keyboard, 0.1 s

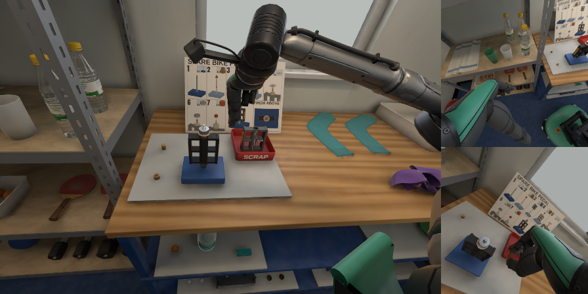R 45 230 405, 0 100 2, -6 -2 100, 5, tips 16 31 124, 16 57 125, 7 45 63, -10 42 56, -22 42 51. L -464 83 48, 40 91 -15, 33 -29 -90, 96, tips 15 12 123, 21 -106 124, 4 -106 125, -13 -107 122, -28 -104 102. Base. Head -28 32. Camera 1290, 4 63 78, 100 -7 0

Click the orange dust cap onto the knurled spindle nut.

R> a18 f1 x5
